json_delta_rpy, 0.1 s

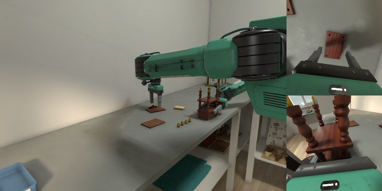R 467 -74 43, -17 95 -27, 98 17 1, 72. L 746 89 48, 1 0 -100, 100 -5 1, 81. Base. Camera -189 743 371, 83 -50 -23, -52 -85 -3

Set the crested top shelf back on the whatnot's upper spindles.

{"right": {"grip": 0.56}, "left": {"position": {"x": -0.2, "y": 0.5, "z": -8.5}}}
